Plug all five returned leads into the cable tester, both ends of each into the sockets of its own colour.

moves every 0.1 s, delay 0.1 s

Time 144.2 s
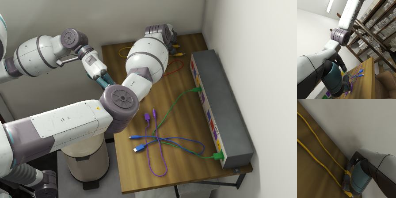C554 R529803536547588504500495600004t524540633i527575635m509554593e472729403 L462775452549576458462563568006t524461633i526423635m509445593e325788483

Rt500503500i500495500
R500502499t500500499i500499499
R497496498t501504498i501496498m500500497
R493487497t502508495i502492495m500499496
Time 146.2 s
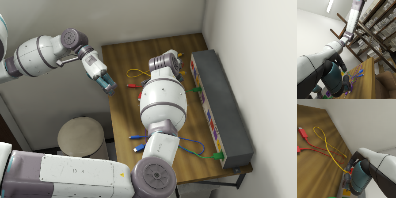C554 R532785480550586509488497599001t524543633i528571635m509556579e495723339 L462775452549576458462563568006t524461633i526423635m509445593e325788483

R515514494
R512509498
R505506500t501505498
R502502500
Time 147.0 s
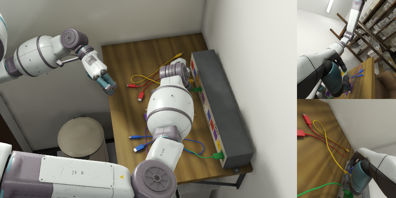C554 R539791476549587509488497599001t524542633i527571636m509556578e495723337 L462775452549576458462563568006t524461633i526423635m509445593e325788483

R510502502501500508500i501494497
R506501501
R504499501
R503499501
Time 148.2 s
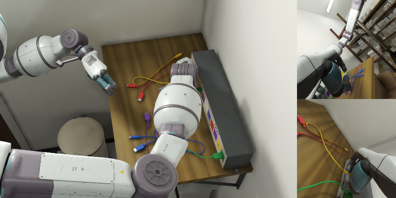C554 R543792477541591510488495599001t525542633i527571636m509556578e496720340 L462775452549576458462563568006t524461633i526423635m509445593e325788483

R502500499501500503500
R502500500
R503501501
hold
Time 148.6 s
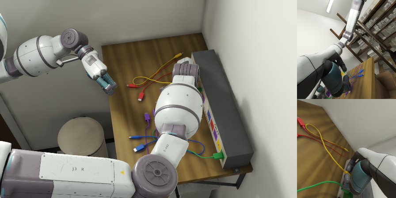C554 R543792477538592510488494599001t525542633i527571636m509556578e496720340 L462775452549576458462563568006t524461633i526423635m509445593e325788483

R504501500
hold
hold
hold
R502501499498500500500
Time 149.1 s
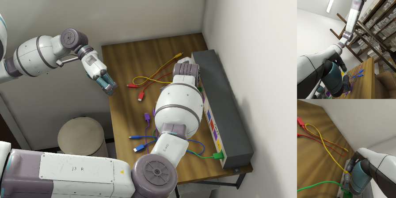C554 R543792477539592510489494599001t525542633i527571636m509556578e496721340 L461775452550576458462563568006t524461633i526423635m509445593e325788483

R502500500496499499500
R502500500496499499500
R502500500497500499500
R503501500
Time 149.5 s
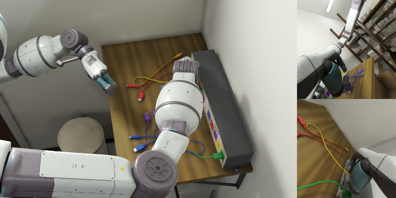C554 R543791477539592507488498599001t525542633i527571636m509556578e497719342 L462775452549576458462563568006t524461633i526423635m509445593e325788483

hold
hold
R501500500t500508496i502491495
R500500500t500503499i501497499
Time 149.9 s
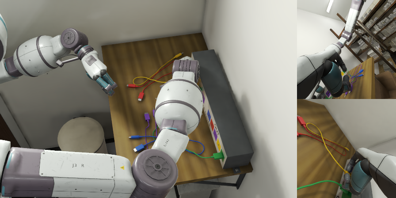C554 R543791477540592506488499599001t525542633i527571636m509556578e497719343 L462775452549576458462563568006t524461633i526423635m509445593e325788483

Rt500499500i500501500
R499501500499500500500
R495503499493499498500t500499500
R491505499488498496500t500499500i500501500
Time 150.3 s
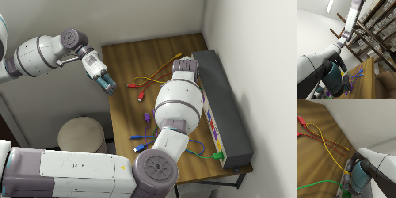C554 R542792477540591503487503599003t525541633i527572636m509556578e497718344 L462775452549576458462563568006t524461633i526423635m509445593e325788483

R489504499487498494500t500497500i499504500m500500502e503483518
R491504498488499495500t499498500i499505500m500499507
R495502499493499497500t499500500m500498509
Rm500498509
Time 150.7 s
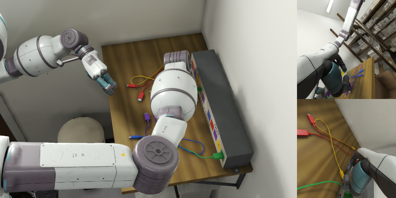C554 R539793476546588490486518597006t525539633i526576636m509555582e498713349 L462775452550576458462563568006t524461633i526423635m509445593e325788483

Rm500500507
Rm500501505
R499500500500501500500t500499500i500501500
R495500502502506499500t500497500i500502500m500500502
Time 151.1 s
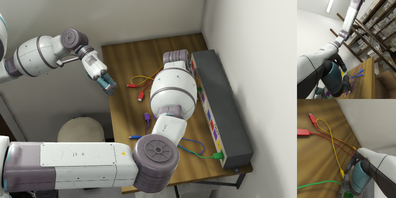C554 R539793476546588489486519597006t524540633i526577636m509555592e498713350 L462775452549576458462563568006t524461633i526423635m509445593e325788483

R491501504505512498500
R490505506509519496500
R493509506511524494500
R497512504511526493500
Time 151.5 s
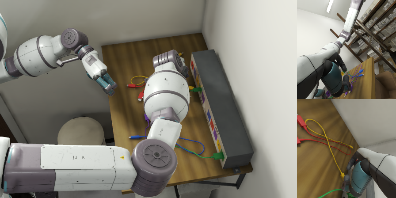C554 R536795478547587487507511599009t524537633i526579636m509554593e497717349 L462775452549576458462563568006t524461633i526423635m509445593e325788483

R501513502510525492500
R506512500508519492500
R509512499505512494500e492518505
R512508497502506496500
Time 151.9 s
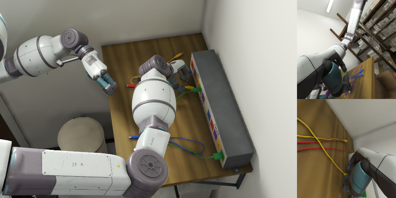C554 R537800478551584483537496593009t524537633i526579636m509554593e491732350 L462775452549576458462563568006t524461633i526423635m509445593e325788483

R511507496
R509505497
R506505498
R503504499
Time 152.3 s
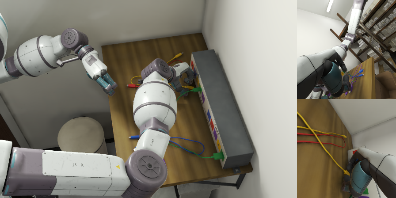C554 R541802477552583482540495591009t524537633i526579636m509554592e490734351 L462775452549576458462563568006t524461633i526423635m509445593e325788483

hold
hold
R502500499499496501500t500503500i500498499
R502499499499493501500t500506500i500494500
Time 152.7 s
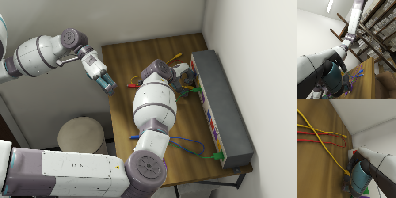C554 R541803477553583483539494592009t524537633i526579636m509554592e490734350 L461775452549576458462563568006t524461633i526423635m509445593e325788483

R502501499500494501500
R500502500i500495500
R500502500t500502500i501494500
Rt500499499i500497499
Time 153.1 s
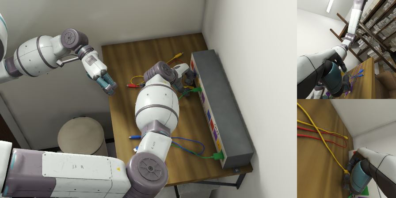C554 R542803476553583486533495594001t524542633i527574636m509554592e491733348 L462775452549576458462563568006t524461633i526423635m509445593e325788483

Rt501504498i501493497m500500498
Rt501510495i502489494m500499496
R495499501t501511495i502489494
R489494504i502489495m500500496
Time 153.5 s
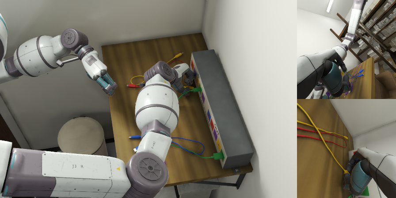C554 R542803477553584486533495594000t524543633i527572635m509554590e491733348 L462776452549576458462563568006t524461633i526423635m509445593e325788483

R484486507t501509497i502491496m500500496
R483479509500498500500t501505498i501494497m500500496e504489503
R489477505500487503500t501504499i501495498m500500496e511476491
R499477500500476505500m500500496e516464480
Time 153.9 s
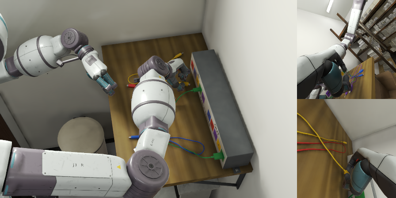C554 R535797480553584488530495595000t524543633i527572636m509553585e491732349 L462775452550576458462563568006t524461633i526423635m509445593e325788483

R509483492500474506500t501505498i501494497m500500496
R513491489500477506500t501506497i501493496
R513497490500482506500t501507497m500501498
R510499493500488504500t501508496i502491495m500502498
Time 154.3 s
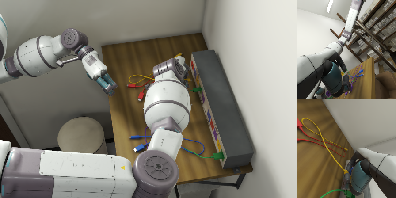C554 R539791477548588506494496600000t524542633i527571636m509554580e498714340 L462775452549576458462563568006t524461633i526423635m509445593e325788483

R505500497500493503500t501509496i502490495
R502501498t501508496i502491495
Rt500505498i501495497m500501499
Rt500504498
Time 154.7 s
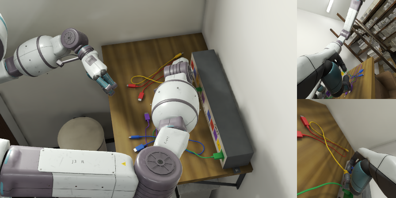C554 R540791476545589509488496599001t524543633i527571636m509556579e499710340 L462775452549576458462563568006t524461633i526423635m509445593e325788483

hold
hold
R503501501501500499500
R507503502
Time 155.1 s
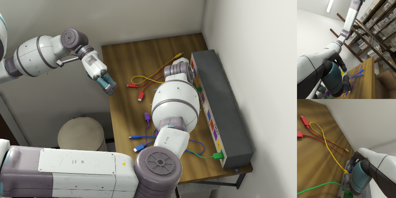C554 R540791477545589509488496599001t524542633i527571635m509556578e499711340 L462775452549576458462563568006t524461633i526423635m509445593e325788483

R507503502
R506501501
R504500501
R504500500
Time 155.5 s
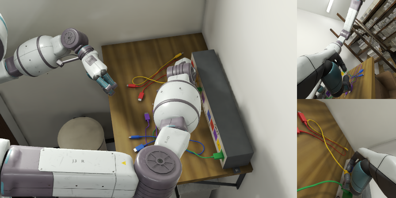C554 R543792477546588510488495599001t524542633i527571635m509556578e499711341 L462775452549576458462563568006t524461633i526423635m509445593e325788483

R503500500
R503500500
R503501500
Rt501506498i501494498
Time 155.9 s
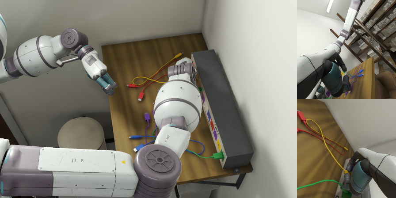C554 R544791477546588510488495599001t524542633i527571635m509556578e499711341 L462775452549576458462563568006t524461633i526423635m509445593e325788483

Rt501507497i501493497
Rt501508497
Rt501511495i502490495m500499501
Rt502517491i503484491
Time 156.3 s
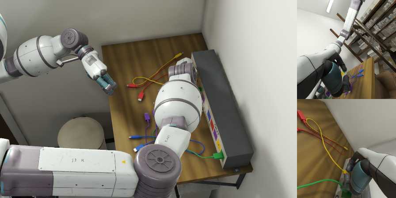C554 R544792477546588510488495599001t524542633i527571635m509556578e499711341 L462775452549576458462563568006t524461633i526423635m509445593e325788483

Rt502520490i503482489
R501500501t502521489i503481488
Rt503521489
hold
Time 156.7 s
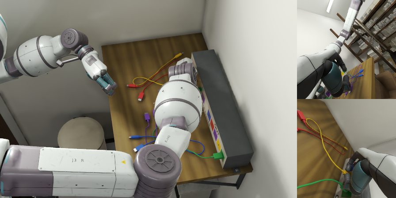C554 R544792477546588510488495599000t523543633i529571636m509555579e499711341 L462775452549576458462563568006t524461633i526423635m509445593e325788483

R502500501m500501499
R503500501
R504500501
R505500501
